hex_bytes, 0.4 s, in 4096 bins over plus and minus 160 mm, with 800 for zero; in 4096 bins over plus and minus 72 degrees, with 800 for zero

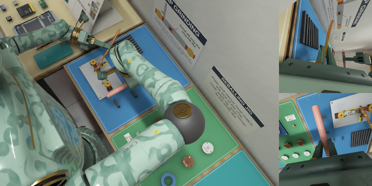R -10 848 379, 6 100 4, -54 0 84, 19. L -104 928 582, 95 15 -27, 2 -90 -44, 9. Base. Camera 990, 3 93 37, 100 -3 0

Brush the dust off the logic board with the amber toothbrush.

800800800800800800FF879D87D7D1800800800FFF800800800
